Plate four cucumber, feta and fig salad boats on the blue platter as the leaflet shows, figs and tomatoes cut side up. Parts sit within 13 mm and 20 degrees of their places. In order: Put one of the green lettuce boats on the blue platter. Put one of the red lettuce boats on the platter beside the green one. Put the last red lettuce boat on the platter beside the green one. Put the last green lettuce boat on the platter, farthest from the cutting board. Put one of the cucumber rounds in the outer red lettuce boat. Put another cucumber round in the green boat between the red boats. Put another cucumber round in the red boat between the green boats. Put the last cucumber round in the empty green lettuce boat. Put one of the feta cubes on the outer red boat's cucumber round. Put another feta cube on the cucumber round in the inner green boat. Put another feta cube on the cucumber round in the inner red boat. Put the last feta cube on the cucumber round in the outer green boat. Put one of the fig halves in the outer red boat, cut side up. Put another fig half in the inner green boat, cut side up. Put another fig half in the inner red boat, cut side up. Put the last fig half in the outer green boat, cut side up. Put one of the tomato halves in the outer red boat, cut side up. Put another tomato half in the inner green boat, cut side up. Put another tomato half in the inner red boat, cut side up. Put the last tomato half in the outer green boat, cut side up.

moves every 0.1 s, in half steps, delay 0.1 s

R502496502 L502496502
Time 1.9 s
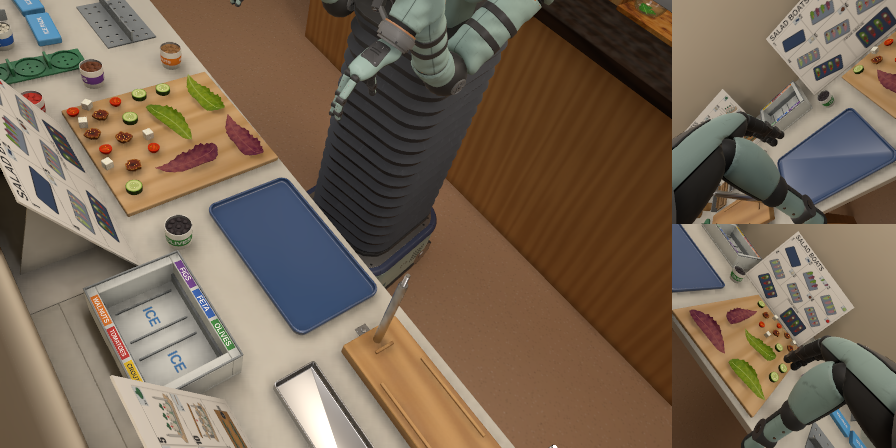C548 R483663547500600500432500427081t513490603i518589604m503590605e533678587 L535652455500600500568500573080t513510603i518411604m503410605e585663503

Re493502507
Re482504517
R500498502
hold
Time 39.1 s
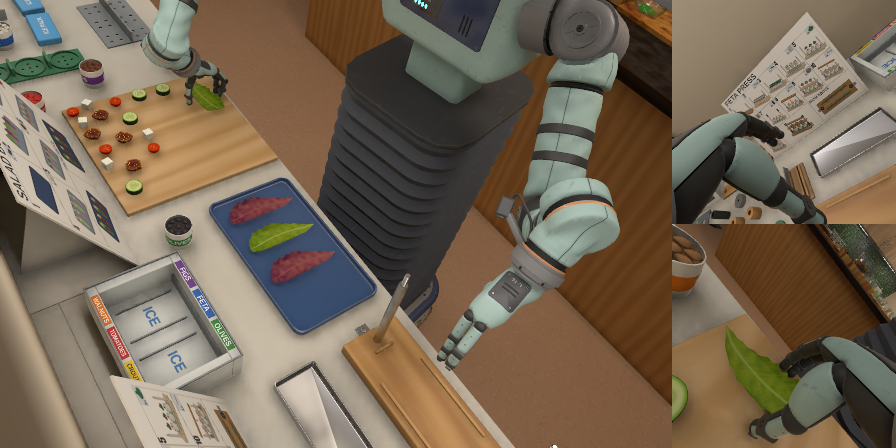C548 R460717524500600500574500568058t513503605i518574605m503575605e464629559 L570652345500600500568500573080t513510603i518411604m503410605e614659404

R502498500t500510500i500488500m500488500
Rt500499500i499499500m500501500
Rt500504500i499498500m500502500
R500488502m500503500
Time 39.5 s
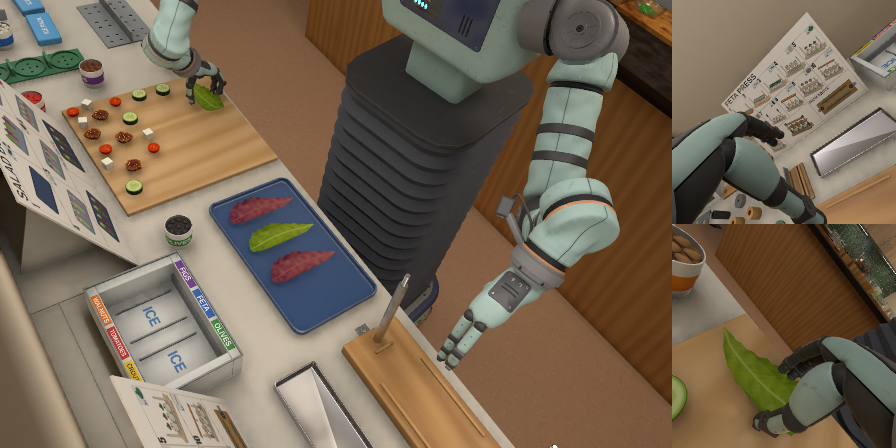C548 R460717524500600500574500568046t513508605i518566605m503567605e464629559 L570652345500600500568500573080t513510603i518411604m503410605e614659404

R502470502t501506500i500497500m501500500
R507446491500504500500i500496500m500498500
R516424473500512500500t501505499
R531428449500522500500t500505499i500495499
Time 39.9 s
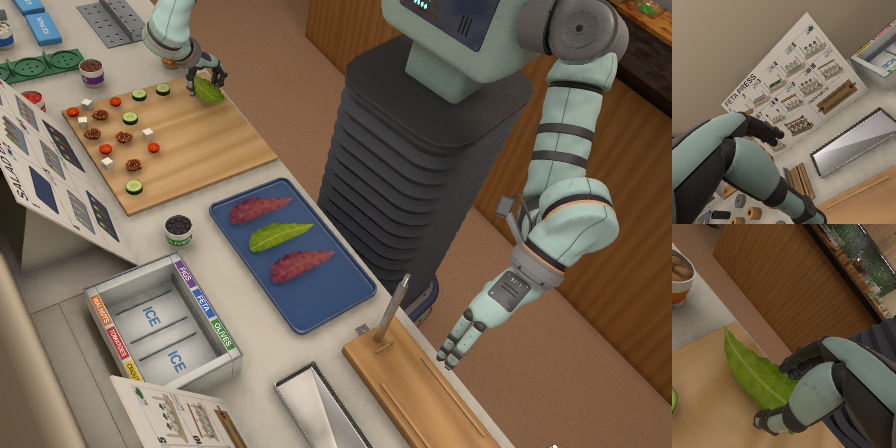C548 R462706521499600500576501564044t513510605i518566606m504567605e463622561 L570651345500600500568500573080t513510603i518411604m503410605e614659404

R548452418500530498500m500498499
R558474398500534498500
R561488392500536498500
R563496392500540498500t500505500i500496500m500498500
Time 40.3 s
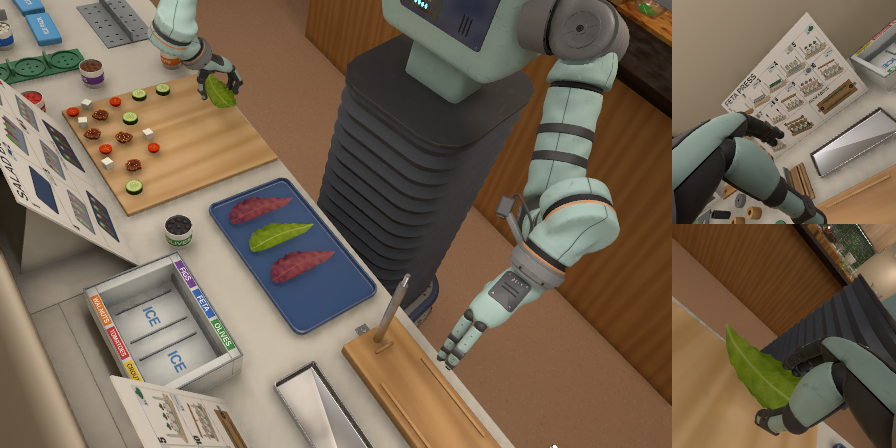C548 R473700500500600500590500544041t513511604i518564605m504565604e461623551 L570652345500600500568500573080t513510603i518411604m503410605e614658404

R565498391500542500500
R565498391498544500500
R562496390498546498500i500496500
R562496390498548498500
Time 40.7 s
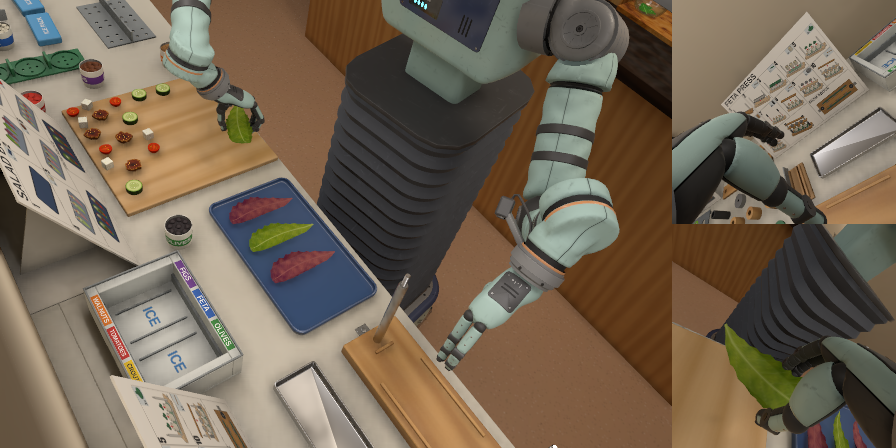C548 R487700476500600501599500512040t512512604i518563605m504564605e462629537 L570652345500600500568500573080t513510603i518411604m503410605e614659404

R562498390496548501500
R562498390496548501500
R563496392498548500500
R565496391498546500500
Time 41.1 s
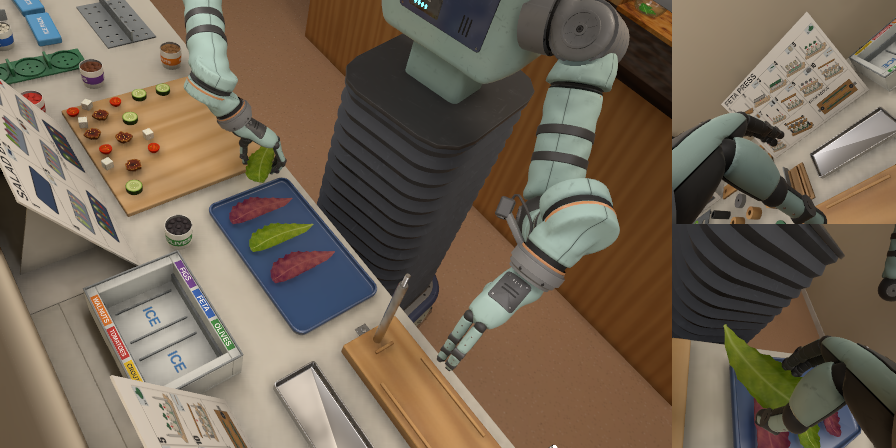C548 R501700452500600501597501476040t512512604i518563605m504564605e466634522 L570652344500600500568500573080t513510603i518411604m503410605e614659404

R563496392496546501500e529508423
R563498392496546501500
R563498392496544501500
R563496392496542501500
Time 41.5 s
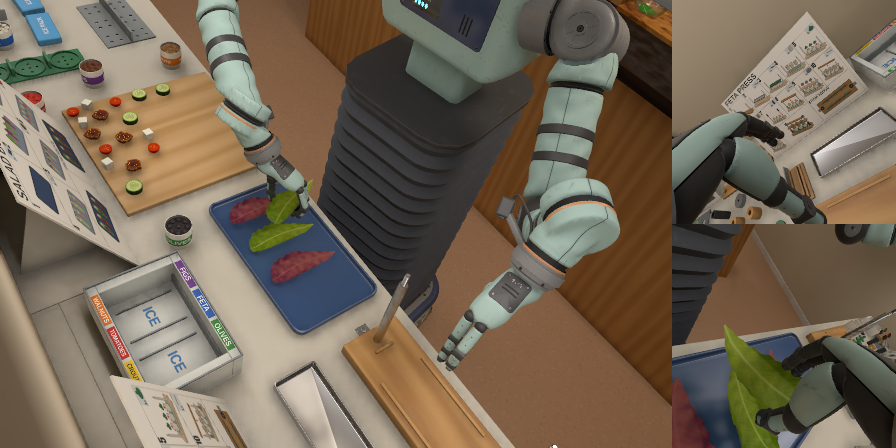C548 R514700427500600501584501445040t512512604i518563605m504564605e474636504 L570652344500600500568500573080t513510603i518411604m503410605e614658404

R563496392496540501500
R561502394496536501500
R558510400498530500500
R543520425498524502500
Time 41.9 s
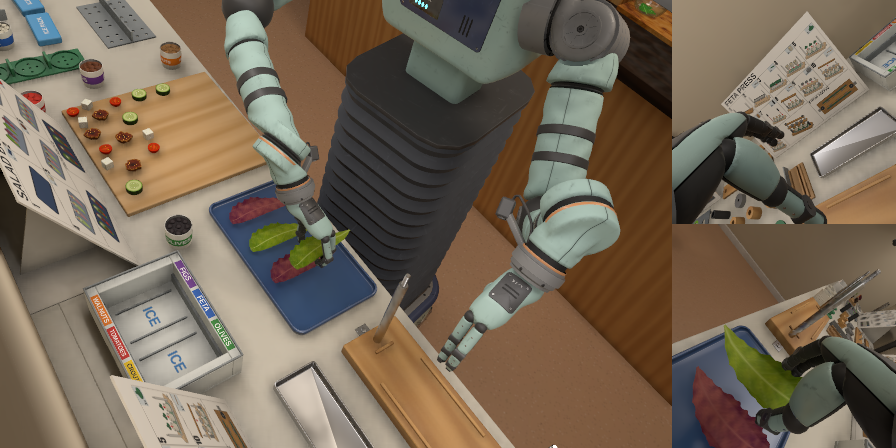C548 R526701406500600501568501427040t512512604i518563605m504564605e485636490 L570652344500600500568500573080t513510603i518411604m503410605e614658404

R524532458496516503500t501505499i499496499
R510530486496510501500
R502514500
R500502502
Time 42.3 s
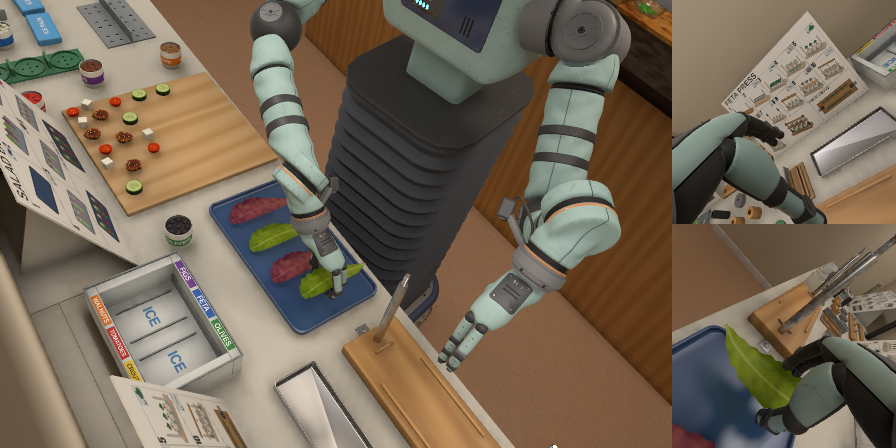C548 R531707398500600501560500420039t513512604i517563605m503564605e498639482 L570652344500600500568500573080t513510603i518411604m503410605e614658404

hold
hold
R500508502
R498520502
